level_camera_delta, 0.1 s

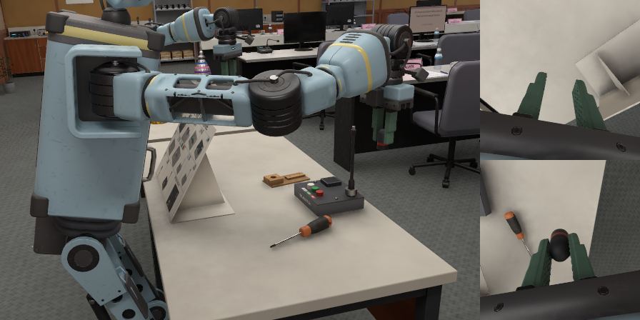R 308 310 1018, -1 100 0, 50 1 -86, 22. L -48 276 1692, 1 100 0, -57 1 -82, 34. Base. Camera 608, -1 33 94, 100 4 0

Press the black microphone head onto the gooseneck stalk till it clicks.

R528478501500502499478 L500500500 B500500500
